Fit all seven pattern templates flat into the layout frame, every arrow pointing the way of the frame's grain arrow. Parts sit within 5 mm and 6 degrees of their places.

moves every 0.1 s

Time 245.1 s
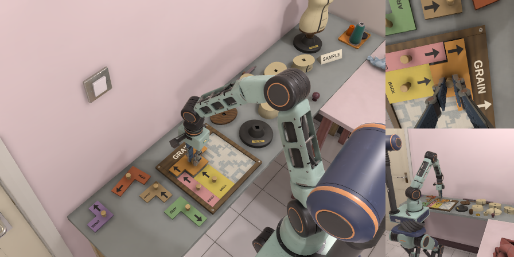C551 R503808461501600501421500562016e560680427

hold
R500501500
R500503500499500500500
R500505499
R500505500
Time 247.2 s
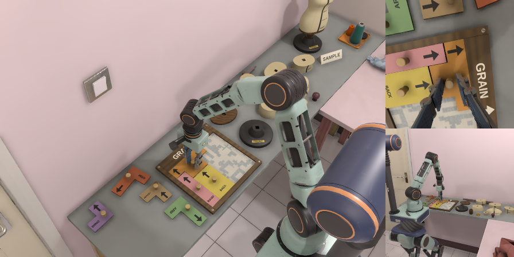C551 R502811460501600500421500562031e559682428

R500489500
R498479499500501500500
R488475492500505500500
R476479483499510501511
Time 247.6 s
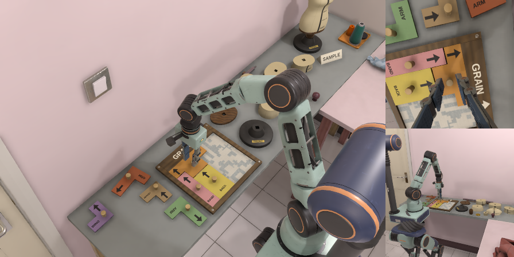C551 R499803458500600500425500566031e560679425

R464487475498514501500
R457496471498517502500
R454500469498518502500
R455500469498518502500
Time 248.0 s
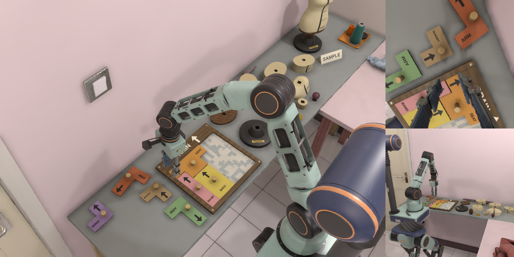C551 R480801445498600498444501583042e551680421

R455500469498518502500
R455500469499518503500
R454500468499518503500
R455500469499518503500
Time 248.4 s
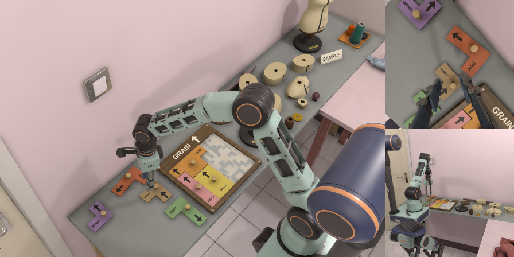C551 R462801433494600497465501594042e539684416

R455500469499517503500
R454501468500518503500
R455502469500518503500
R455502470500518503500
